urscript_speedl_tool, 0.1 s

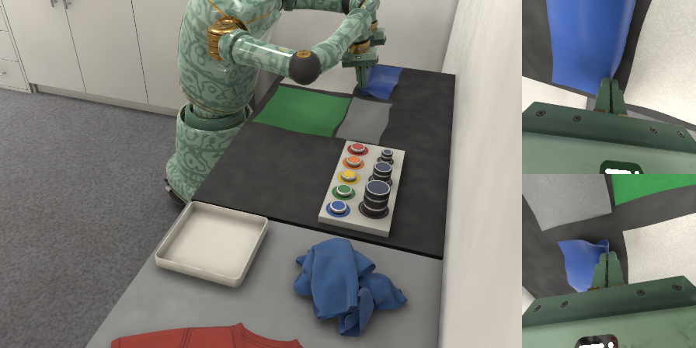R 334 751 1462, 19 98 -8, -92 20 33, 2. L 394 753 1632, 20 98 -7, -92 21 33, 2. Base. Camera 1553, 0 61 79, 100 0 0

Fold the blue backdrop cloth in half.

speedl(in_tool([0.001, 0.000, -0.012, 0.01, 0.04, -0.01]), a=5) # right
rq_move(218) # right
speedl(in_tool([0.002, 0.000, -0.011, 0.03, -0.01, 0.00]), a=5) # left
rq_move(218) # left
set_base([0.000, 0.000, 0.00])
